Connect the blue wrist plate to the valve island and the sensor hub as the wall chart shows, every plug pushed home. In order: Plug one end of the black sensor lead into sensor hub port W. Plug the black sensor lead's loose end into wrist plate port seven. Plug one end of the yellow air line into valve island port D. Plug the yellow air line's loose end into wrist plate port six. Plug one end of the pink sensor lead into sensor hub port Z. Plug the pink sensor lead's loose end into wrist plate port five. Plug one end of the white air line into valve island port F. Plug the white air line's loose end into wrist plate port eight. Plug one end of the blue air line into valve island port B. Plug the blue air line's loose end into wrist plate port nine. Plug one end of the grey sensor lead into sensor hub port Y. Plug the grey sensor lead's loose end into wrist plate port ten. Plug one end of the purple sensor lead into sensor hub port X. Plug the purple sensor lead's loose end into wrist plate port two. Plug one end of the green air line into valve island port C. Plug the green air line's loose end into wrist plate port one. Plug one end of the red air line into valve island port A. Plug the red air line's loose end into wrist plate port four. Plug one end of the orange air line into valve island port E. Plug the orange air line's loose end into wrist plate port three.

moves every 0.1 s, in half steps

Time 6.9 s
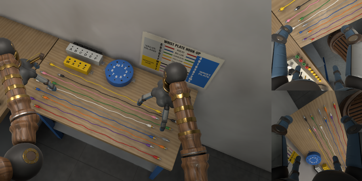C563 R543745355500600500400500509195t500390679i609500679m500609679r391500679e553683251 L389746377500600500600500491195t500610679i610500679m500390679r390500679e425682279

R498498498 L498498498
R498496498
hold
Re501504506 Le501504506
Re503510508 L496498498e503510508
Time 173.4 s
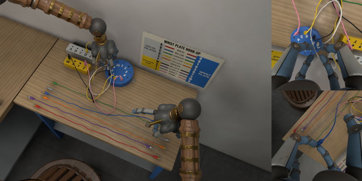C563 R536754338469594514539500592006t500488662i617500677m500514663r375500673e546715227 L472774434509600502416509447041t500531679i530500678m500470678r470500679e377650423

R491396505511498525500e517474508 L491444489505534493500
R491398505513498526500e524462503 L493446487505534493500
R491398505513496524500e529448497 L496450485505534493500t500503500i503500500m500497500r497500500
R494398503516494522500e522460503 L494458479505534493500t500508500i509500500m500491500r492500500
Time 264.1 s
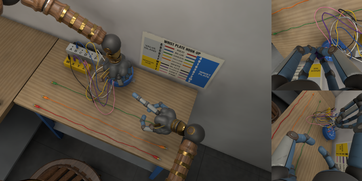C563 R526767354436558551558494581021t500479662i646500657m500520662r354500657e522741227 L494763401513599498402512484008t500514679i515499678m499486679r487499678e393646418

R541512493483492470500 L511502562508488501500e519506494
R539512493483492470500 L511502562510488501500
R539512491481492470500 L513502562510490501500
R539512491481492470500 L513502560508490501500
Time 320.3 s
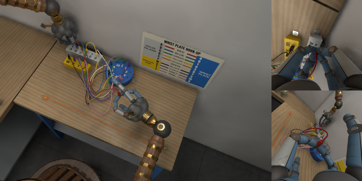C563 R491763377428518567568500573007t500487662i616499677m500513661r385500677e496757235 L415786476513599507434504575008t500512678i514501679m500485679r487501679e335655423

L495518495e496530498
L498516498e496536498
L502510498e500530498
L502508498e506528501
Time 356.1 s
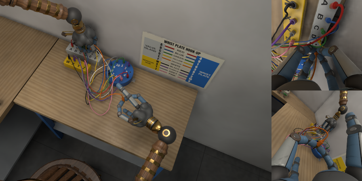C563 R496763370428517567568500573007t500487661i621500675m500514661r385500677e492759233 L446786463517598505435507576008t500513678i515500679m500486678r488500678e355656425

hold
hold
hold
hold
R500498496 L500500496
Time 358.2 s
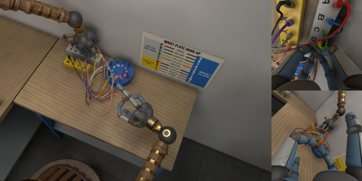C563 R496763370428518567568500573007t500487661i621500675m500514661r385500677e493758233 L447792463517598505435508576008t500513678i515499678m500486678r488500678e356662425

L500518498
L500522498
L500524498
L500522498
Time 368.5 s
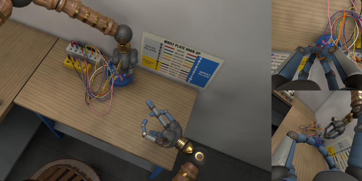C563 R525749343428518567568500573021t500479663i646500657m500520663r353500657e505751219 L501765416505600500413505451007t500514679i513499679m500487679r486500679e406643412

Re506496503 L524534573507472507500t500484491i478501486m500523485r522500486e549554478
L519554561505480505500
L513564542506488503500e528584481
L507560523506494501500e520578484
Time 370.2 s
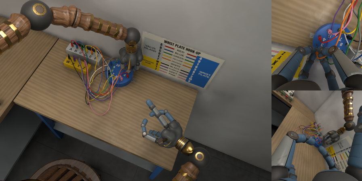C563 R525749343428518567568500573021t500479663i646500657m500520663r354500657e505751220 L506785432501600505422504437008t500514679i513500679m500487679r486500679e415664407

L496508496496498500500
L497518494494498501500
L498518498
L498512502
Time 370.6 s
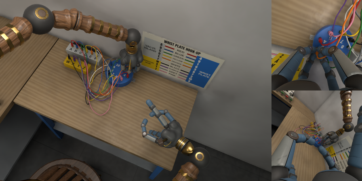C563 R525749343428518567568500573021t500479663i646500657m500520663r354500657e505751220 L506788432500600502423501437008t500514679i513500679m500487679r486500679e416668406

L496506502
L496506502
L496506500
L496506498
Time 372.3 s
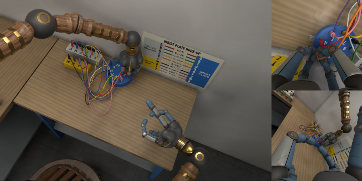C563 R525749343428518567568500573021t500479663i646500657m500520663r354500657e505751220 L506792432500600503423502437007t500514679i513499679m500487679r486500678e418672405

hold
L496504498
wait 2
L496500500t500486492i480500487m500520487r519500488
L496498500t500495496i491500494m500509494r509500494
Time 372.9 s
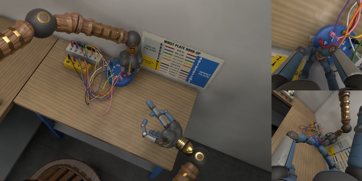C563 R525749343428518567568500573021t500479663i646500657m500520663r354500657e505751220 L506792432500600503423502437007t500514679i513500679m500487679r486500679e417672405

Lt500504499i504500499m500496499r497500499
Lt500507500i509500500m501492500r493500500
Lt500507501i509500501m501491501r492500501
L496494498t500506501r493500501
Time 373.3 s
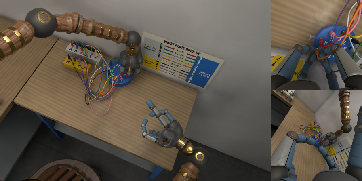C563 R525749343428518567568500573021t500479663i646500657m500520663r354500657e505751220 L507792432500600503423502437021t500521679i520500678m500480678r481500678e417672405

L494484497i502500500m500498500r494500501e506492499
L494470499t500502500r495500501e502480502
L494454497e499470506
L493440489t500503500i504500500m500496500r494500501e491464511
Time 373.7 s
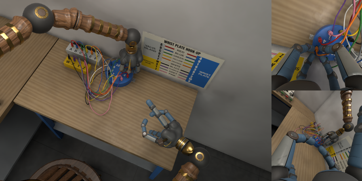C563 R525749343428518567568500573021t500479663i646500657m500520663r354500657e505751220 L506786432500600503423502437026t500524679i522500678m500478678r475500679e416666407

L489424475t500508500i510500500m500490500r492500500e480448516
L478412463500502500500t500512500i515500501m500485501r489500500e476430519
L464410462504506498500t500512500i514500501m500486501r489500500e461418522
L450416466510510499500t500508500e453412519
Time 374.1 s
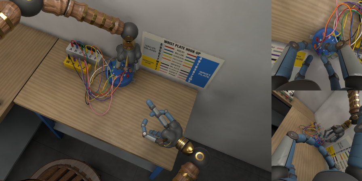C563 R525749343428517567568500573021t500479663i646500657m500520663r354500657e505751220 L502768425501600505421504438052t500536679i535500679m500465679r464500679e408648412

L435422474514516498500e446408516
L425428483517520496500e436412515
R496498500 L419434488521522494500e419434519
L416438492523522495500e411460522
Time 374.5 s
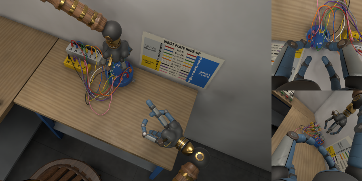C563 R525749343428517567568500573021t500479663i646500657m500520663r354500657e505751220 L487752421507598519414516452059t500540679i539500679m500461679r461500679e392628416

L428450494519518496500e419478519
L444460497514516498500e436492515
L462474498510512499500e452506512
L476484497506506499500e471510509
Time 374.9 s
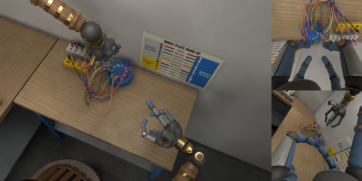C563 R525749343428518567568500573021t500479663i646500657m500520663r354500657e505751220 L474742421513595530409523465059t500540679i539500679m500461679r460500679e376624419

L488492499e487506505
L494496499502500500500e498504502
hold
hold
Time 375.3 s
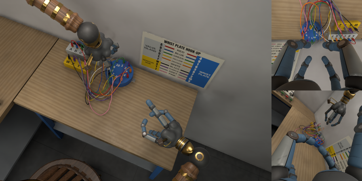C563 R525749343428518567568500573021t500479663i646500657m500520663r354500657e505751220 L473741421514594531409524467059t500540679i539500679m500461679r460500679e374624420

hold
hold
hold
hold
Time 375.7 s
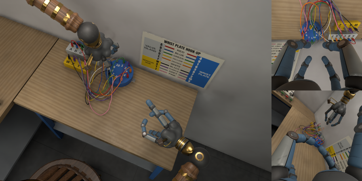C563 R525749343428518567568500573021t500479663i646500657m500520663r354500657e505751220 L473741421513594531409524467059t500540679i539500679m500461679r460500679e374624419

hold
hold
hold
hold
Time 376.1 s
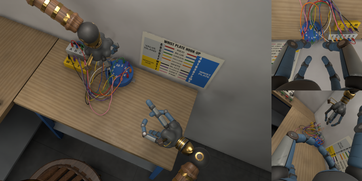C563 R525749343428518567568500573021t500479663i646500657m500520663r354500657e505751220 L473741421513594531409524467059t500540679i539500679m500461679r460500679e374624419

done
